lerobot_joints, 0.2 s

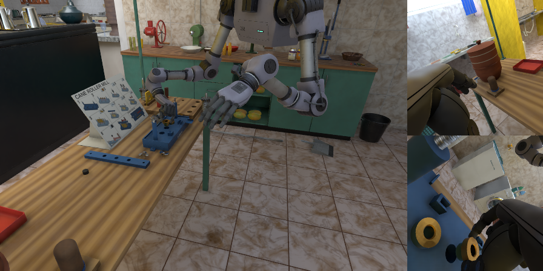R joints 9 15 87 65 -100 -128, 421 -220 84, 31 35 -89, -59 80 11, 19, tips 15 22 124, 22 69 125, 5 45 63, -12 43 56, -28 40 51. L joints -9 17 135 0 -71 40, 458 326 324, 39 -15 -91, -86 -41 -30, 96, tips 15 12 123, 26 -105 124, 5 -106 125, -16 -106 122, -40 -102 103. Torso joints 562. Base. Camera 821 917 645, -42 -77 -48, -88 48 1
{"right_j1.pos": 8.6, "right_j2.pos": 14.9, "right_j3.pos": 86.8, "right_j4.pos": 65.1, "right_j5.pos": -100.2, "right_j6.pos": -127.6, "right_grip.pos": 20, "right_thumb_x.pos": 14.5, "right_thumb_y.pos": 22.4, "right_thumb_z.pos": 123.9, "right_index_x.pos": 22.4, "right_index_y.pos": 68.7, "right_index_z.pos": 125.5, "right_middle_x.pos": 5.0, "right_middle_y.pos": 44.7, "right_middle_z.pos": 62.8, "right_ring_x.pos": -11.8, "right_ring_y.pos": 42.6, "right_ring_z.pos": 55.6, "right_little_x.pos": -27.8, "right_little_y.pos": 40.3, "right_little_z.pos": 51.0, "left_j1.pos": -8.8, "left_j2.pos": 17.4, "left_j3.pos": 135.5, "left_j4.pos": 0.0, "left_j5.pos": -70.9, "left_j6.pos": 40.5, "left_grip.pos": 100, "left_thumb_x.pos": 15.0, "left_thumb_y.pos": 12.0, "left_thumb_z.pos": 123.1, "left_index_x.pos": 25.9, "left_index_y.pos": -105.5, "left_index_z.pos": 124.4, "left_middle_x.pos": 5.0, "left_middle_y.pos": -106.2, "left_middle_z.pos": 125.3, "left_ring_x.pos": -16.1, "left_ring_y.pos": -106.3, "left_ring_z.pos": 121.7, "left_little_x.pos": -39.7, "left_little_y.pos": -102.0, "left_little_z.pos": 103.2, "t1.pos": 562.2, "forward.pos": 0.0, "left.pos": 0.0, "turn_left.pos": 0.0}

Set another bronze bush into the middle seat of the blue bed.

{"right_j1.pos": 8.7, "right_j2.pos": 15.1, "right_j3.pos": 85.5, "right_j4.pos": 65.3, "right_j5.pos": -99.6, "right_j6.pos": -128.8, "right_grip.pos": 4, "right_thumb_x.pos": 19.3, "right_thumb_y.pos": 49.6, "right_thumb_z.pos": 115.8, "right_index_x.pos": 20.4, "right_index_y.pos": 41.9, "right_index_z.pos": 115.3, "right_middle_x.pos": 5.0, "right_middle_y.pos": 44.7, "right_middle_z.pos": 62.8, "right_ring_x.pos": -11.6, "right_ring_y.pos": 42.6, "right_ring_z.pos": 55.5, "right_little_x.pos": -27.6, "right_little_y.pos": 40.4, "right_little_z.pos": 51.0, "left_j1.pos": -8.8, "left_j2.pos": 17.3, "left_j3.pos": 135.5, "left_j4.pos": 0.0, "left_j5.pos": -70.9, "left_j6.pos": 40.4, "left_grip.pos": 100, "left_thumb_x.pos": 15.0, "left_thumb_y.pos": 12.0, "left_thumb_z.pos": 123.1, "left_index_x.pos": 25.9, "left_index_y.pos": -105.4, "left_index_z.pos": 124.4, "left_middle_x.pos": 5.0, "left_middle_y.pos": -106.2, "left_middle_z.pos": 125.3, "left_ring_x.pos": -16.1, "left_ring_y.pos": -106.3, "left_ring_z.pos": 121.7, "left_little_x.pos": -39.7, "left_little_y.pos": -102.0, "left_little_z.pos": 103.2, "t1.pos": 562.2, "forward.pos": 0.1, "left.pos": -0.2, "turn_left.pos": 0.0}
